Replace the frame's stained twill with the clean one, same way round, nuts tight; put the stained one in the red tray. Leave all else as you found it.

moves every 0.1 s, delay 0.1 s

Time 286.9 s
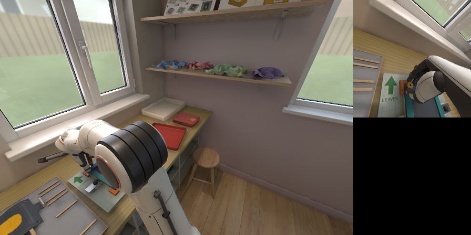C529 R381643378501600500442501581017t521547676i533586678m509585676r486560580l469559573e481542296

R501498501500479501500
R501498501500480501500
R501498501500481501500
R501498500500481501500
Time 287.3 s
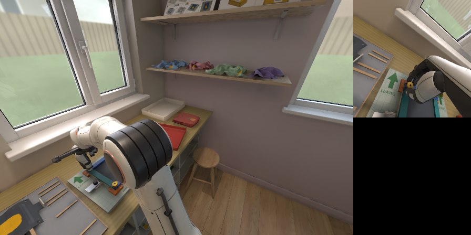C529 R381643378501600500422501562017t521547676i533586678m509585676r486560580l469559573e482542298

R501498500499481501500
R501498500499478501500
R501499500499477501500
R501498500499476501500
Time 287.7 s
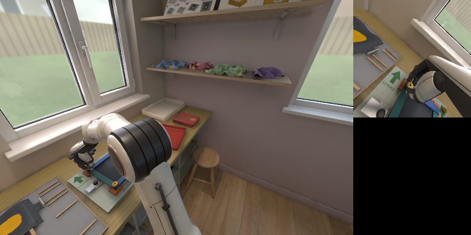C529 R381643378501600501406501535017t521547676i533586678m509585676r486560580l469559573e482543302

R501498500499475501500
R501499500499471501500
R501499500499465501500
R501499500499462500500
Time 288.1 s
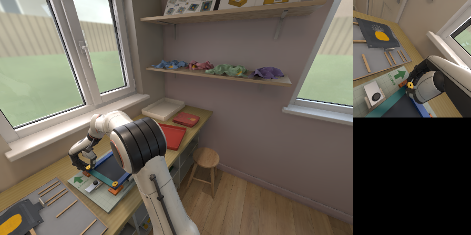C529 R381643378500600501400500494017t521548676i533586678m509585676r486560580l469559573e479547309

R500499500499460500500
R501499500499459500500
R501499500498460500500
R501499499498463499500
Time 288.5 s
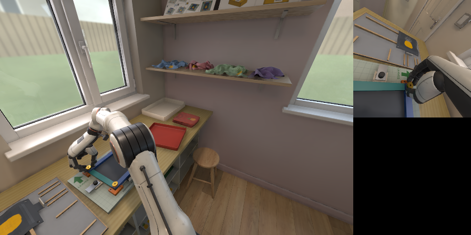C529 R381643378499600501422500438017t521548676i533586678m509585677r486560580l469559573e470558322

R501499499499465499500
R501499499499474499500
R501499499499488499500t503515496i499491497m499495499r500501499l500500499
hold
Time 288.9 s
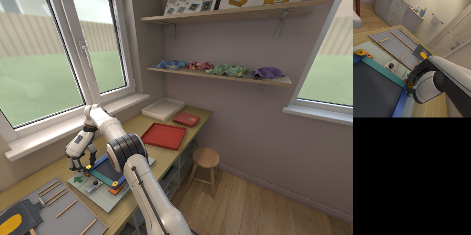C529 R381643378499600500456500410016t520548676i534585678m509585677r486560580l469559573e459576332

hold
hold
Rt502508498i499496499m500498499
Rt500501500i500501500m501500500
Rt500499500m500501500
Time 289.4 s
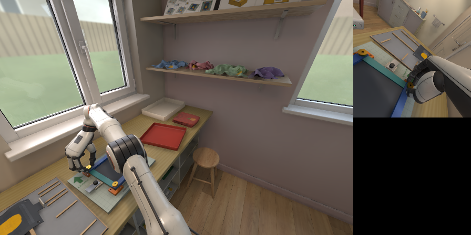C529 R381643378499600500456500410018t520547676i534586678m508585677r486561579l469559572e459576332

R501499499t500499500i500502500m500502500
Rt500498500i500502500m500503500
Rt501498500i500503500m500503500
Rt501496499i500503500m500503500
Rt501497500i500503500m500503500r500499502l500499502
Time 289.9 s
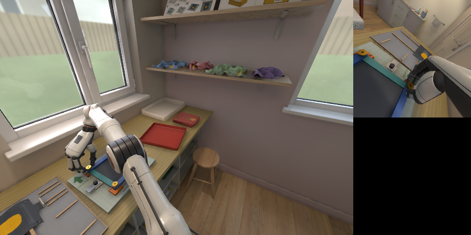C529 R381643378500600500456500410024t520544677i534589678m508589677r486561579l469559572e459576332

Rr500498506l501498505
Rr500498505l501497508
Rr500498509l501499505
Ri500501500m500501500r500500506l500500502
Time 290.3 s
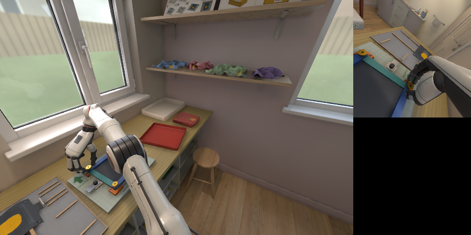C529 R381643378500600500456500410029t521541677i534591678m508591677r486559585l469557578e459576332

R501499499500508500500r500500505l501500502
R501499499500521500500r500500503
R501498500500530500500r500500503l500500502
R501498500500535501500r500499502l500500502
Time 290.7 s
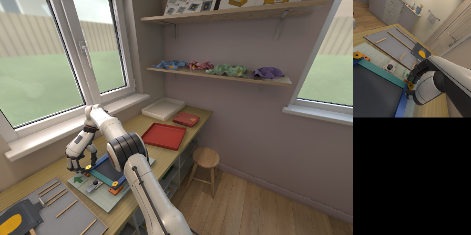C529 R381643377500600500444500417030t521541677i534592678m508592677r486558591l469556581e462571330

R502498500501538501500r500499502l500500502
R502497500501540501500l501500502
R501497499501541501500
R501498499502541501500l501499501
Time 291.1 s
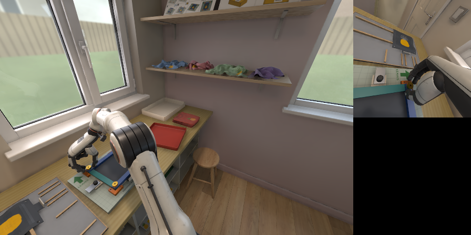C529 R380643378501600498406501467030t521541677i534592678m508592677r486557594l469556583e474552316

R502498499502537501500l500499501
R502498499502531501500l500499501
R501498499502526501500
R501498499502524500500
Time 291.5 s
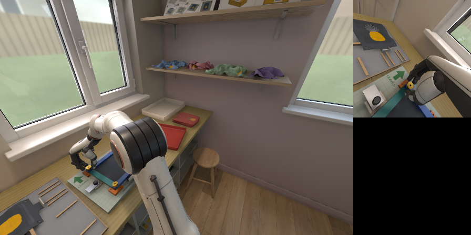C529 R381643378500600499402501519030t521541677i534592678m508592677r486557594l470555584e481545305

R501498499501524500500
R500498499501522500500
R500499499501520500500
R500498499502520500500
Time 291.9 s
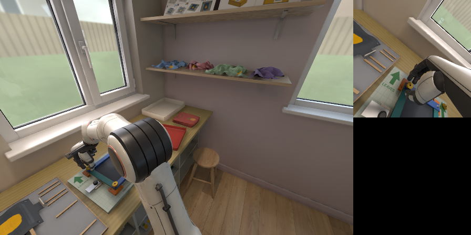C529 R381643378500600499412501548030t521541677i534592678m508592677r486557594l470555584e482543301

R501499499502520500500
R500498499501519500500
R501499499500520499500
R501499499501521499500
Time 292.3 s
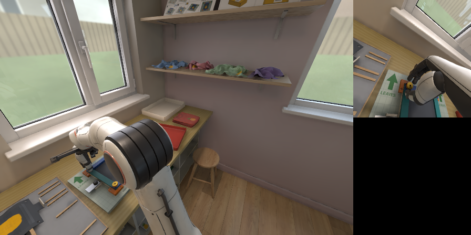C529 R381643378499600499430500572030t521541677i534592678m508592677r486557594l470555584e482542297

R500499499501522499500
R501499500501523499500
R501499500501526499500
R500498500501533500500
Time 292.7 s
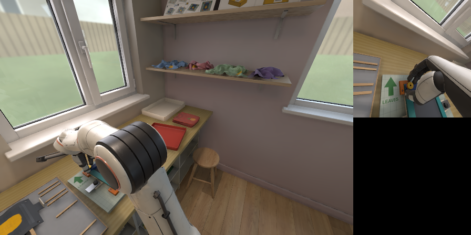C529 R381643378500600499463501593030t521541677i534592678m508592677r486557594l470555584e478543296

R500499500501540499500
R501499500501543499500
R501500500500545499500
R501499500500544498500
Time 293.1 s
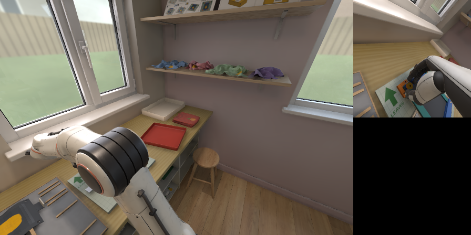C529 R381643378499600500513500599030t521541677i534592678m508592677r486557594l470555584e469547297

R500500500500542498500
R501500499500541498500
R501501500500536499500
R501500500499532499500
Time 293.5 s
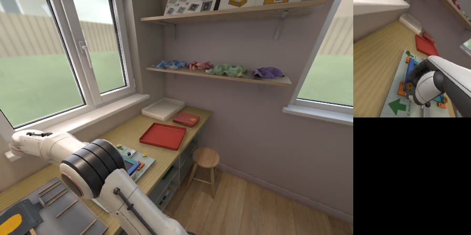C529 R381642378500600501575500566030t521541677i534592678m508592677r486557594l470555584e449565306

R502500500499530499500
R502501500499521500500
R501501500499509500500
R502499500
